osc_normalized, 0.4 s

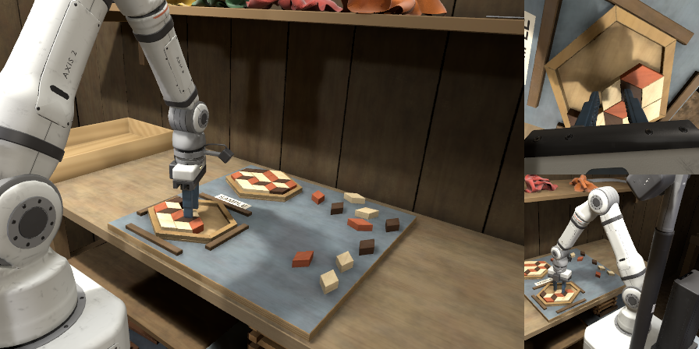R 485 102 55, 0 0 -100, -87 -49 -1, 36. Base. Camera -115 -536 495, 75 55 -37, 60 -80 4

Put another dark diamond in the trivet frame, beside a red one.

[0.008, -0.021, 0.077, -0.001, -0.001, 0.007, 0.22, 0.000, 0.000, 0.000]
